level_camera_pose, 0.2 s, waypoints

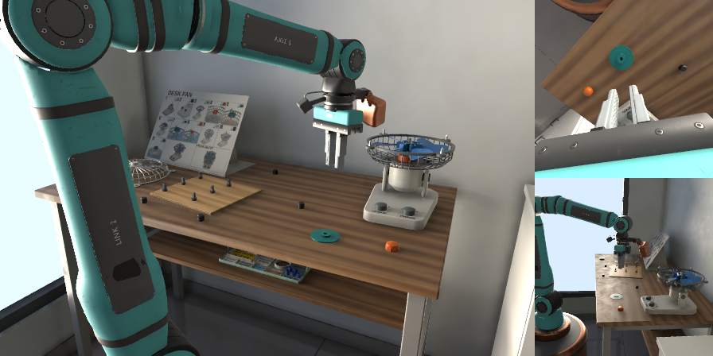R 155 255 886, 0 100 0, -58 0 81, 18. Base. Camera 441, 0 32 95, 100 0 0
R539564471500600500442500581018 B500500500

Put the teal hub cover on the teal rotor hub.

R534584468500600500441500581018
